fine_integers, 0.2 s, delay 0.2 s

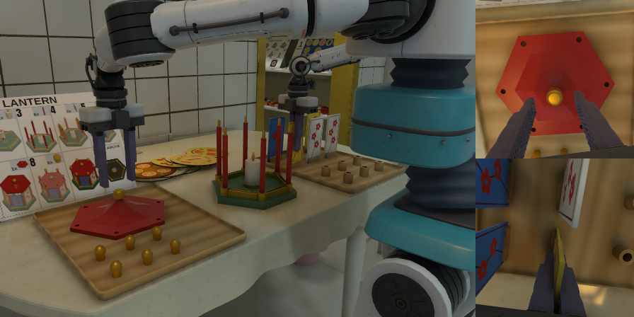R 506 -254 79, 0 0 -100, -100 8 0, 3. L 561 353 102, 0 0 -100, 0 -100 0, 56. Base. Camera -203 745 391, 67 -69 -28, -71 -70 1
50594,-25355,7907,21307,-23021,-11,344,56103,35333,10186,-31386,-44,53,5579,0,0,0

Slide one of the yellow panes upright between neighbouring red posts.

50596,-25294,14140,21306,-23022,-17,0,56109,35329,10189,-31387,-43,49,5579,-3,-2,1
